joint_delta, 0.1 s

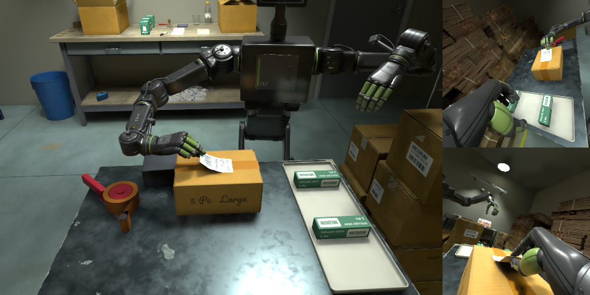R joints 60 55 -65 61 -14 82 99, 501 -251 164, -11 81 -58, 29 58 76, 0, tips 13 38 124, 17 50 125, 6 44 70, -10 41 62, -21 39 57. L joints 101 80 -73 117 113 -68 3, 397 249 298, 0 -21 -98, -76 64 -14, 44, tips 15 -17 124, 21 -76 125, 4 -76 125, -13 -77 121, -28 -79 109. Torso joints 372. Base. Camera 1297 -122 680, -85 -7 -53, -8 100 0

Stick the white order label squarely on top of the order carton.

R507506492513477487500500t501501500i500499499m500500499r500500499l500500500 L500500500500500500500501t500500500i500500500m500500500l500500500 B500500500
